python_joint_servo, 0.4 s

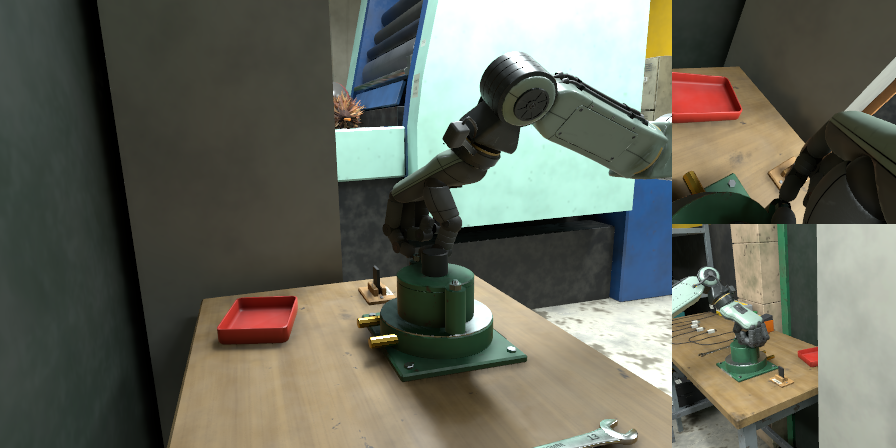R joints -13 24 88 -33 -93 68, 693 34 914, 9 5 -99, 50 -87 0, 0, tips 22 41 128, 25 68 130, 8 52 86, -13 48 77. Torso joints 693. Camera 896 643 1110, -14 -97 -21, -99 15 -5
arm.servo_j([-0.225, 0.413, 1.537, -0.584, -1.632, 1.179])
arm.gripper.move(0.000)
arm.move_thumb(0.022, 0.041, 0.128)
arm.move_index(0.025, 0.068, 0.130)
arm.move_middle(0.008, 0.052, 0.086)
arm.move_ring(-0.013, 0.048, 0.077)
torso.move(0.693)

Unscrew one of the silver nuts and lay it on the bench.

arm.servo_j([-0.105, 0.318, 1.681, -0.268, -1.405, 0.582])
arm.move_thumb(0.023, 0.047, 0.126)
arm.move_index(0.026, 0.062, 0.127)
arm.move_middle(0.008, 0.052, 0.080)
arm.move_ring(-0.013, 0.049, 0.072)
